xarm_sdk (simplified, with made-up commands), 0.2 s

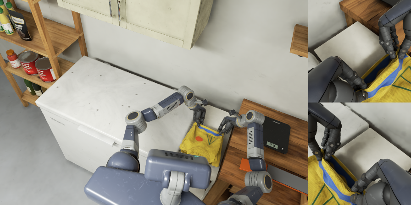R 615 -96 73, -46 27 -85, 84 44 -32, 1, tips 17 35 126, 23 50 126, 9 52 127, -13 47 121, -28 49 109. L 612 25 73, -44 -31 -84, -87 38 32, 0, tips 15 -37 125, 22 -52 126, 5 -52 127, -13 -48 121, -27 -49 109. Base. Camera -236 -25 1211, 59 24 -77, 44 -90 5
right.set_servo_cartesian([615.3, -96.3, 72.9, -159.1, -25.2, 108.3])
right.set_gripper_position(9)
right.move_thumb(16.6, 34.9, 125.5)
right.move_index(22.6, 50.2, 125.6)
right.move_middle(9.0, 51.7, 127.2)
right.move_ring(-12.6, 47.5, 121.4)
right.move_little(-27.8, 48.8, 109.4)
left.set_servo_cartesian([611.6, 25.3, 72.5, 159.4, -25.6, -104.1])
left.set_gripper_position(1)
left.move_thumb(15.5, -36.6, 125.2)
left.move_index(21.7, -51.5, 126.0)
left.move_middle(4.8, -51.9, 126.6)
left.move_ring(-13.0, -47.8, 121.5)
left.move_little(-27.1, -49.3, 109.3)
base.move(0.0, 0.0, 0.0)

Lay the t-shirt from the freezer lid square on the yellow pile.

right.set_servo_cartesian([619.5, -95.7, 68.3, -158.0, -25.6, 107.8])
right.set_gripper_position(0)
right.move_thumb(19.4, 71.2, 108.5)
right.move_index(18.6, 31.9, 116.9)
right.move_middle(5.3, 39.5, 120.9)
right.move_ring(-12.5, 47.5, 121.6)
right.move_little(-27.5, 49.6, 109.4)
left.set_servo_cartesian([616.9, 25.7, 67.9, 158.6, -26.2, -103.7])
left.set_gripper_position(0)
left.move_thumb(19.4, -70.7, 108.7)
left.move_index(18.7, -30.2, 116.2)
left.move_middle(4.7, -41.1, 121.0)
left.move_ring(-12.8, -47.4, 121.2)
left.move_little(-27.1, -50.0, 109.3)
base.move(0.0, 0.2, 0.0)
